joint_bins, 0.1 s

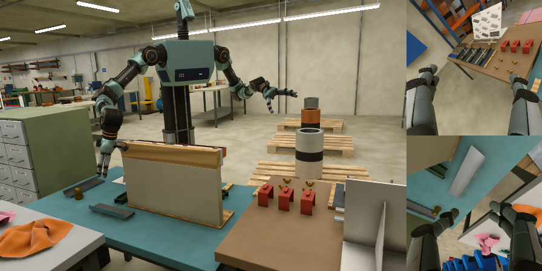R joints -2 53 83 39 -94 18, 353 -604 234, -21 -23 -95, 90 -42 -10, 55, tips 0 -37 146, 12 35 147, -12 35 147. L joints -15 35 130 17 -42 76, 536 286 427, 91 -14 -39, -34 -78 -52, 126, tips 0 75 145, 12 -74 147, -12 -74 147. Torso joints 877. Base. Camera 1501 -826 614, -82 52 -23, 55 84 -6

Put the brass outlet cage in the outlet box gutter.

117 130 125 128 135 139 112 128 128 128 128 128 128 128 128 128 128 128 128 128 128 128 255 128 128 128 128 128 128 128 128 128 128 128 128 128
